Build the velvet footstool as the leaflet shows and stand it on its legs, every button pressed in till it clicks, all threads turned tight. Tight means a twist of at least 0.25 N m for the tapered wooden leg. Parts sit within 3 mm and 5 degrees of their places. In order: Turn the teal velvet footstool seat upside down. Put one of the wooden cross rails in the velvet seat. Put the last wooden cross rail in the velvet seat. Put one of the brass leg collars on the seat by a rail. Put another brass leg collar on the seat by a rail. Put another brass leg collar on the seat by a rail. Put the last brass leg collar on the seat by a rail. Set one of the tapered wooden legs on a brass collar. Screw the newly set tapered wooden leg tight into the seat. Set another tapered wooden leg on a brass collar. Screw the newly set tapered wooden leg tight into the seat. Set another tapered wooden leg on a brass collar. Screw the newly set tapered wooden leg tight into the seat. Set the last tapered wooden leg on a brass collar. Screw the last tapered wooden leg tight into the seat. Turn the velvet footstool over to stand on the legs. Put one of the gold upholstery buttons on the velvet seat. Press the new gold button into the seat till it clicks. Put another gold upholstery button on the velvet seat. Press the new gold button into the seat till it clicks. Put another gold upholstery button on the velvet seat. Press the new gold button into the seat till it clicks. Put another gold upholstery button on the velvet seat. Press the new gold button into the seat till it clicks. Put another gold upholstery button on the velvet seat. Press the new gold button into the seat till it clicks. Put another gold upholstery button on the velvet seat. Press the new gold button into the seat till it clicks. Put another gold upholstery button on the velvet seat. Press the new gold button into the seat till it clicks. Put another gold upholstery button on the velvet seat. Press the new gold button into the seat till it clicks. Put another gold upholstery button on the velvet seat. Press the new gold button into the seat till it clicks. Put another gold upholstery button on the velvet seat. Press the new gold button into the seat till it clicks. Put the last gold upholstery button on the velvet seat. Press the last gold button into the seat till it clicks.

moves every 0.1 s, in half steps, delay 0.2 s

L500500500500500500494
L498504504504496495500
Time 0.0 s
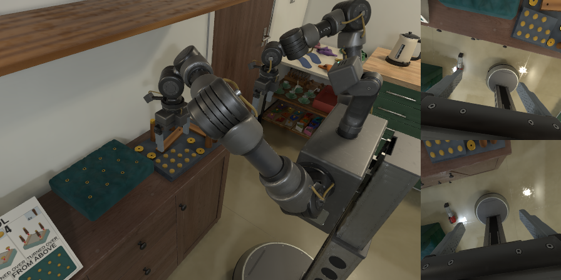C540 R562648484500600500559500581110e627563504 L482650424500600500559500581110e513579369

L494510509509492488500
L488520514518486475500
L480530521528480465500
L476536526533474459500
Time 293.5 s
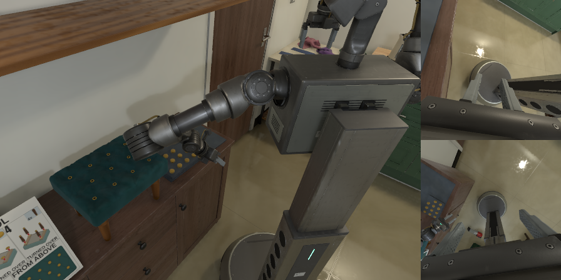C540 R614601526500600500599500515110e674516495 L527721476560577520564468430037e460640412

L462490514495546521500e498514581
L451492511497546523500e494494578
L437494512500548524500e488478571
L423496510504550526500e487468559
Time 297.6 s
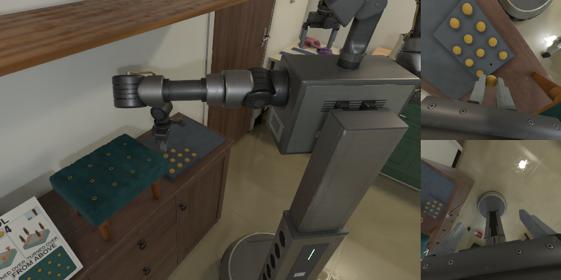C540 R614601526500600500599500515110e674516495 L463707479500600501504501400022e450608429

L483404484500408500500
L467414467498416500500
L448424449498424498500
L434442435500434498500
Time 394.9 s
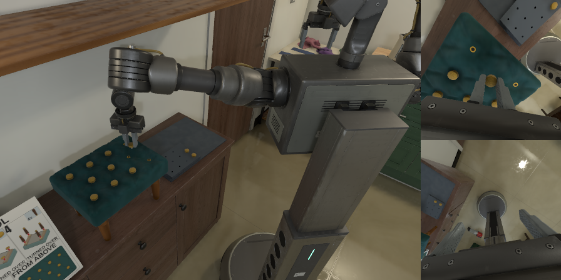C540 R614601526500600500599500515110e674516495 L437677445501600500599499485022e461576399

hold
L500498500500500500500
L502498502
hold
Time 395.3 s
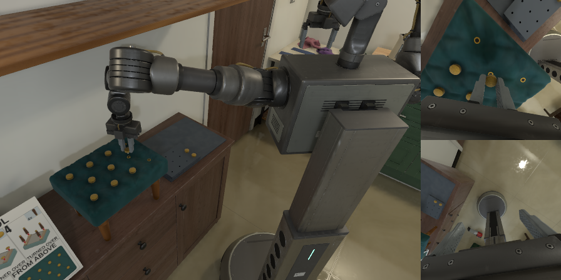C540 R613601526500600500599500515110e674516495 L436679442500600500599500484022e462575397

hold
L500500500
L500502498
L499504496
L499506496
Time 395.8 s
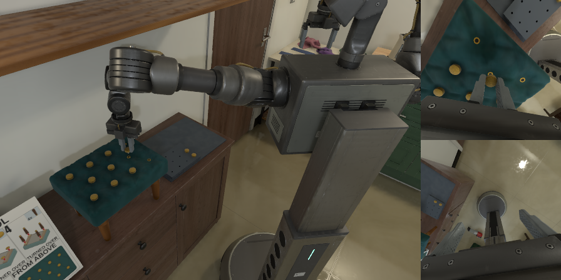C540 R614601526500600500599500515110e674516495 L436679442500600500599500484022e462575398

L500510498
L500512500
L500512500
L500510500
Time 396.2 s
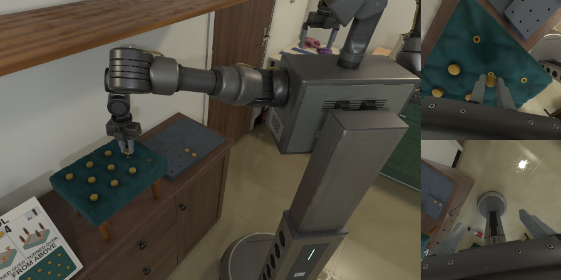C540 R614601526500600500599500515110e674516495 L435681441500600500599500484022e462576398

L502510500
L502510500
L502512500
L500512500
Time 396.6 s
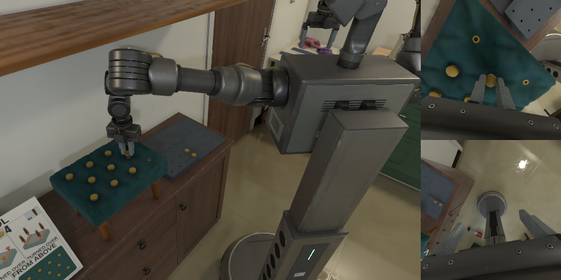C540 R613601526500600500599500515110e674516495 L436683441500600500599500484022e461577398

L500510500
L500506500
hold
hold
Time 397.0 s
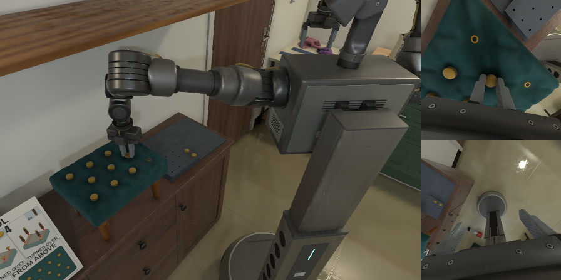C540 R613601526500600500599500515110e674516495 L436685441500600500599500484022e461578399

hold
L500498500500500500510
L500500500500500500507
L500500500
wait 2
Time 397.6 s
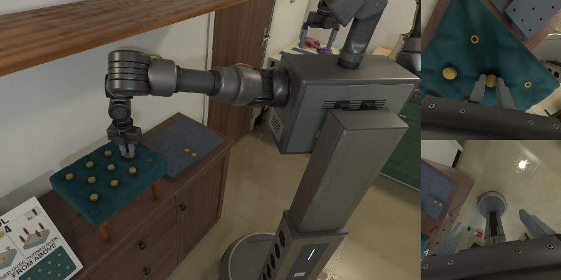C540 R614601526500600500599500515110e674516495 L435685441500600500599500484022e461578399

hold
L500494500
L500484500
L500482500500500500484
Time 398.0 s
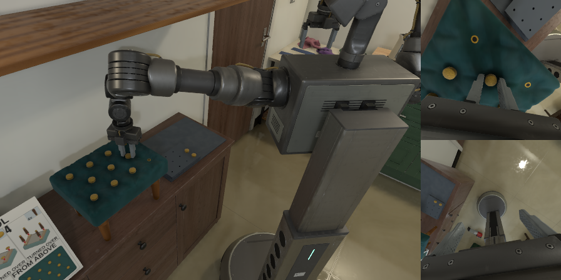C540 R614601526500600500599500515110e674516495 L435686441500600500599500484029e461578399

hold
hold
hold
L500502500
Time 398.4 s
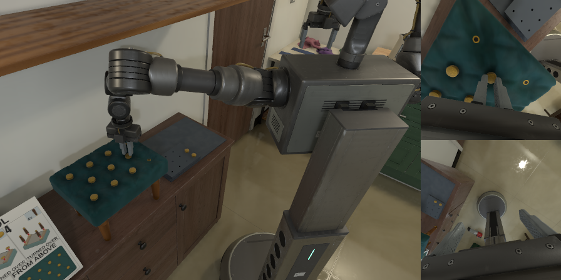C540 R614601526500600500599500515110e674516495 L435683441500600500599500484013e461577398

L502508500
L502514500
L502520500
L500524500
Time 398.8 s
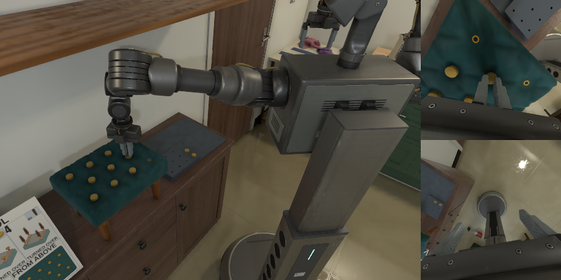C540 R613601526500600500599500515110e674516495 L436684441500600500599500484013e461577399

L500530500
L500532500
hold
hold
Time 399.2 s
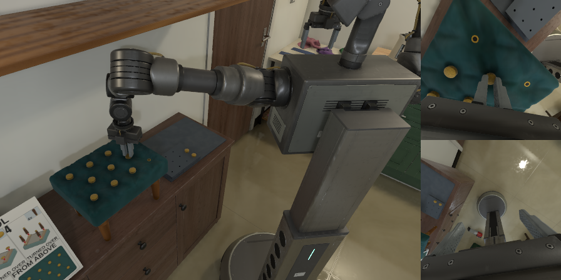C540 R615601526500600500599500515110e674516495 L436685441498600501599502485013e461578399

L500512500
L500496502
L503482506
L510470513500500498524
L531468532
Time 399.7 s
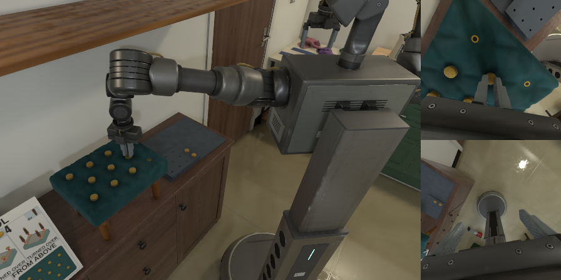C540 R614601526500600500599500515110e674516495 L436684441499600500599501484013e461577399

L547474558
L558490576
L561504586
L562520588
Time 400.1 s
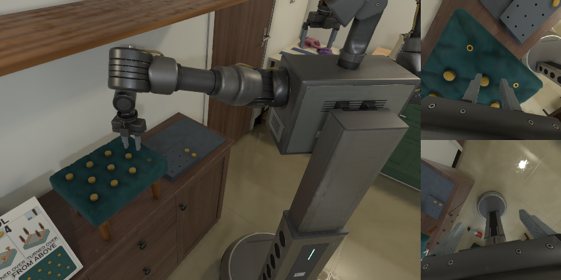C540 R614600526500600500599500515110e674516495 L441679447500600500599500484037e461576400

L561530584
L560546578
L557558572
L555568571
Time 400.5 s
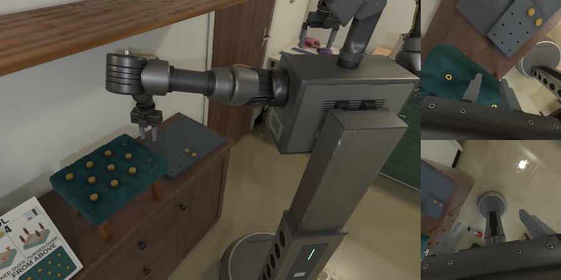C540 R613601526500600500599500515110e674516495 L453682465500600500599500484037e454585411

L551572567
L550576565
L550574565
L550572565
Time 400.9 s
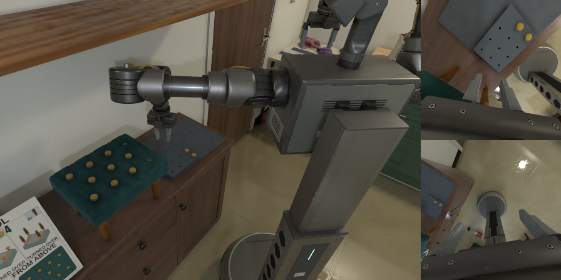C540 R614601526500600500599500515110e674516495 L464695479500600500599500484037e450602426

L550572565
L553574567e520578578
L550572565
L548574566
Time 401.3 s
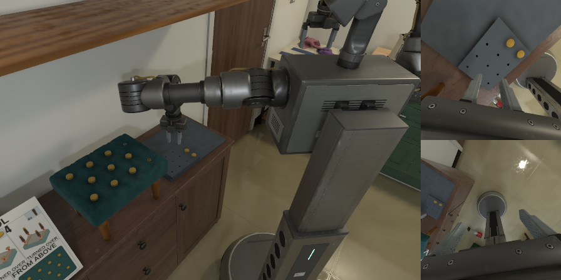C540 R614601526500600500599500515110e674516495 L474710493500600500599500485037e451620442

L543572556
L530560540
L518544524
L507524509
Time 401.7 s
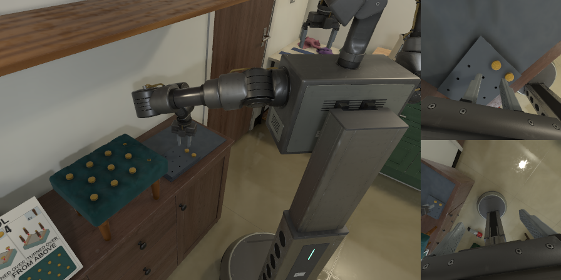C540 R613601526500600500599500515110e674515495 L484725506500600499599500484037e457635457

hold
hold
hold
hold
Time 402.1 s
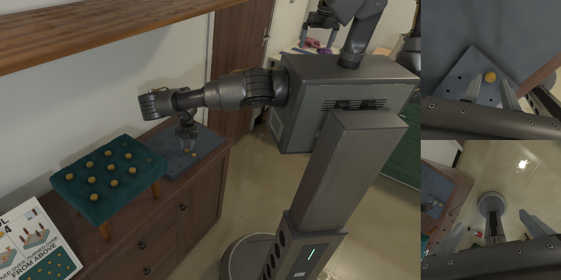C540 R614601526500600500599500515110e674515495 L486732509500600500599500485037e460639460

L500508500
L500518498
L500524498
L500522498
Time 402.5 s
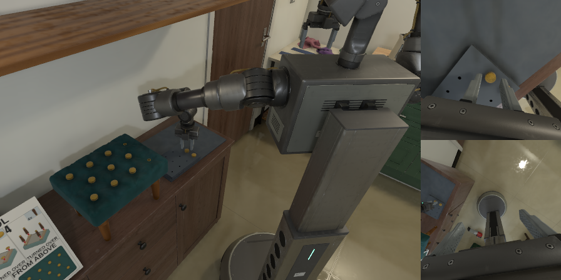C540 R614601526500600500599500515110e674515495 L486733509500600500599500484037e460639460

L500514500
hold
hold
L500498498500500500463
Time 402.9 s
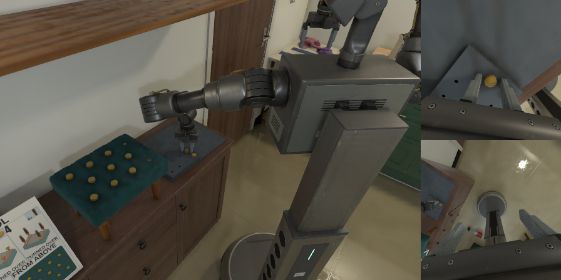C540 R613601526500600500599500515110e674516495 L486736509500600500599500484037e461641460

hold
L500500500
hold
hold
hold
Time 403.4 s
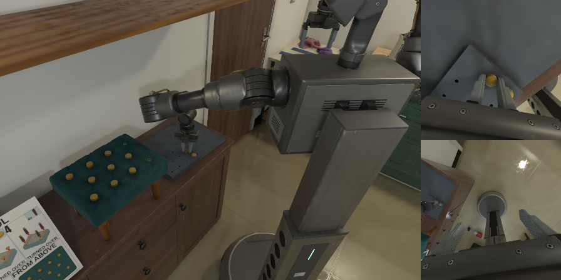C540 R614601526500600500599500515110e674515495 L486736508500600500599500484022e461641460

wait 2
L500480500
L500458498
L495432491
L490418475e471438482
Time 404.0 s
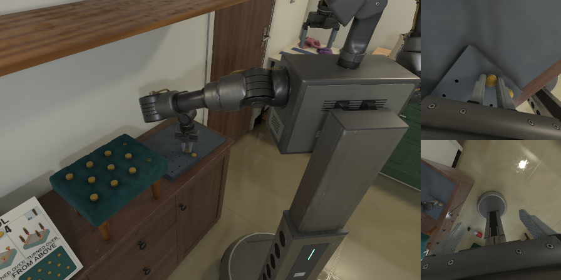C540 R614601526500600500599500515110e674516495 L486735508500600500599500484022e460641460

L477414455e464422461
L468424434
L460428423
L458430421
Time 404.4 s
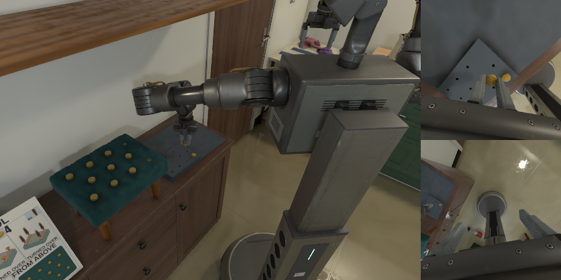C540 R614601526500600500599500515110e674516495 L484720504500600500599500484022e455630456

L454430426
L451430429
L445428433
L442428438
